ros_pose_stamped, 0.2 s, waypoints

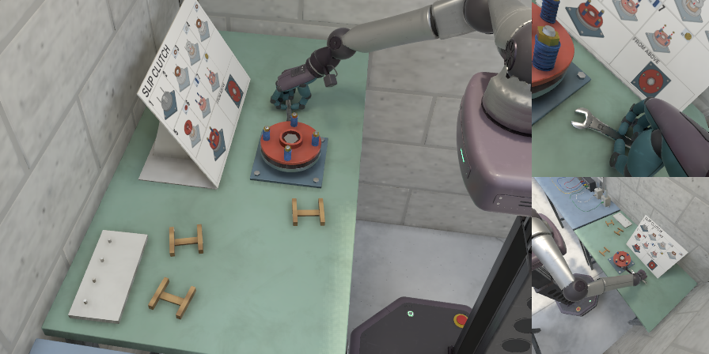R 503 -382 859, 6 1 -100, 99 13 6, 1, tips 18 36 106, 19 59 108, 6 45 63, -10 43 56, -22 42 51. Base. Camera 360 815 1875, 12 -68 -73, -99 -17 0
pose: {position: {x: 0.5027, y: -0.3821, z: 0.8591}, orientation: {x: 0.661, y: 0.750, z: 0.023, w: 0.019}}
gripper: {position: 0.0010}
thumb: {thumb_x: 0.0176, thumb_y: 0.0356, thumb_z: 0.1059}
index: {index_x: 0.0189, index_y: 0.0586, index_z: 0.1082}
middle: {middle_x: 0.0064, middle_y: 0.0446, middle_z: 0.0631}
ring: {ring_x: -0.0101, ring_y: 0.0428, ring_z: 0.0562}
little: {little_x: -0.0216, little_y: 0.0418, little_z: 0.0508}
base: {forward: 0.0000, left: 0.0000, turn_left: 0.000}

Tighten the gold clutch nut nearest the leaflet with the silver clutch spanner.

pose: {position: {x: 0.5025, y: -0.3823, z: 0.8568}, orientation: {x: 0.662, y: 0.749, z: 0.024, w: 0.017}}
gripper: {position: 0.0002}
thumb: {thumb_x: 0.0177, thumb_y: 0.0400, thumb_z: 0.1032}
index: {index_x: 0.0192, index_y: 0.0538, index_z: 0.1057}
middle: {middle_x: 0.0063, middle_y: 0.0446, middle_z: 0.0630}
ring: {ring_x: -0.0102, ring_y: 0.0429, ring_z: 0.0561}
little: {little_x: -0.0212, little_y: 0.0418, little_z: 0.0506}
base: {forward: 0.0000, left: 0.0003, turn_left: 0.000}
